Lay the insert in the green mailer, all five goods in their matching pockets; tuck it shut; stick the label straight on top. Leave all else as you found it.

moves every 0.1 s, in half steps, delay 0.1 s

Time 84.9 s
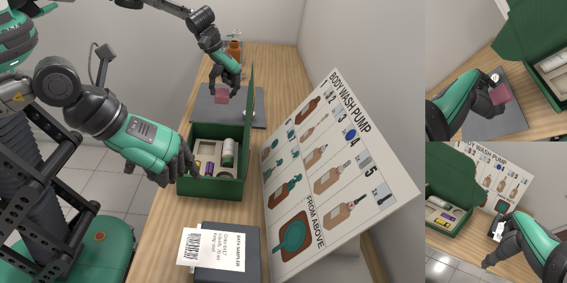C536 R482587347502597524599500490072t515488623i515605624m506544575r490540566l479539560e380557301 L509608455483599501401483501025t515481624i515427625m506455563r490458556l478459551e436550517

L470502387500508504500e531508437
L474506388500508504500e531508430
L477510389499508503500e527510425
L480532409499506503500e519518433
L485554433499506503500e510524447
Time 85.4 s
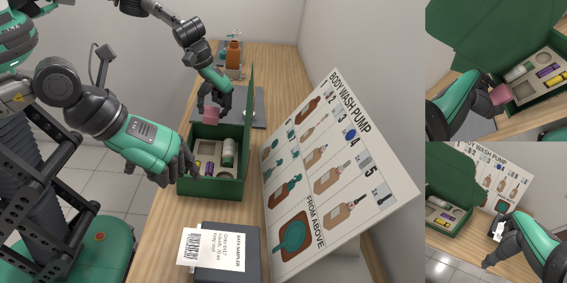C536 R482587347502597524599500490072t515488623i515605624m506544575r490540566l479539560e380557301 L502610427480598502402480507025t515481624i515427625m506455563r490458556l478459551e443553500

L492564462
L496554484
L499532498
hold
L500500500
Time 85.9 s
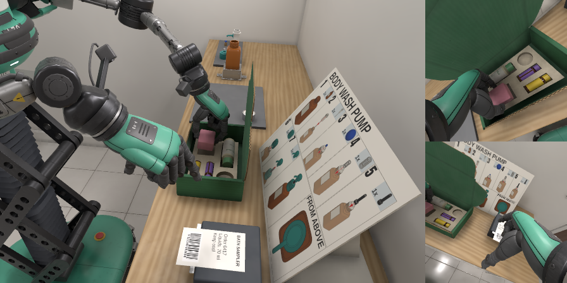C536 R482587347502597524599500490072t515488623i515605624m506544575r490540566l479539560e380557301 L501622420479598502403479509025t515481624i515427625m506455563r490458556l478459551e443558495

hold
hold
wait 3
L500504500499502498500
L501508497498502494500
L502512499
